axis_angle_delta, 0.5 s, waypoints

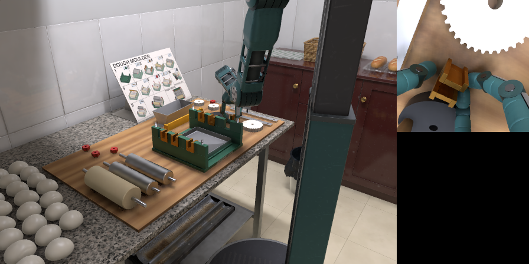R 233 -395 30, 0 -1 -100, 37 93 -1, 29, tips 0 -44 152, 11 6 153, -11 6 153. Base. Camera -14 946 644, 26 -86 -44, -96 -29 -1

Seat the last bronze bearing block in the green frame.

position: -0.1 0.0 -0.2; rotation: -0.86 -0.34 -0.38 0.1; gripper: 1.9; thumb: 0.0 1.6 0.1; index: 0.0 0.0 0.0; middle: 0.0 0.0 0.0
base: 0.0 0.0 0.0
